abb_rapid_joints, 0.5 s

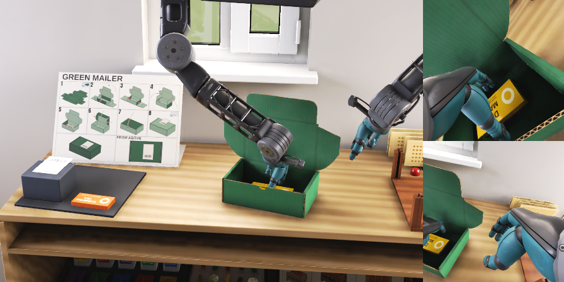R joints -64 72 -52 114 84 57 -19, -53 -278 204, 3 37 -93, 100 -7 0, 40, tips 15 20 124, 24 74 125, 6 74 125, -10 40 66. L joints -25 -1 -78 60 -69 -76 100, -11 -53 38, 3 24 -97, -100 7 -1, 94, tips 15 7 124, 24 -101 125, 6 -101 125, -10 -40 66. Torso joints 695. Base. Camera -1631 -410 867, 88 30 -38, 32 -95 1
T_ROB_R: MoveAbsJ [-64.2,71.9,-51.7,114.4,83.5,56.6,-19.4], vmax, fine, tool0;
T_ROB_R: g_MoveTo 39.6;
T_ROB_R: Set_thumb [14.7,19.6,124.3];
T_ROB_R: Set_index [23.9,73.9,125.4];
T_ROB_R: Set_middle [6.3,74.4,125.1];
T_ROB_R: Set_ring [-10.3,39.9,65.6];
T_ROB_L: MoveAbsJ [-25.2,-1.3,-77.8,60.1,-68.7,-76.0,99.9], vmax, fine, tool0;
T_ROB_L: g_MoveTo 93.8;
T_ROB_L: Set_thumb [15.0,7.5,124.3];
T_ROB_L: Set_index [24.1,-101.4,125.3];
T_ROB_L: Set_middle [6.4,-101.3,125.1];
T_ROB_L: Set_ring [-9.8,-40.1,65.8];
Set_torso [694.9];
Set_base [0.0,0.0,0.0];

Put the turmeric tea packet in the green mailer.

T_ROB_R: g_MoveTo 39.7;
T_ROB_R: Set_thumb [14.8,19.6,124.3];
T_ROB_R: Set_middle [6.3,74.5,125.0];
T_ROB_R: Set_ring [-9.8,39.5,66.1];
T_ROB_L: MoveAbsJ [-32.2,14.3,-78.2,87.8,-69.8,-82.4,90.4], vmax, fine, tool0;
T_ROB_L: g_MoveTo 94.3;
T_ROB_L: Set_thumb [14.8,7.7,124.1];
T_ROB_L: Set_index [24.0,-101.5,124.9];
T_ROB_L: Set_middle [6.4,-101.1,125.1];
T_ROB_L: Set_ring [-9.8,-40.1,65.9];
Set_base [0.0,-0.1,0.0];
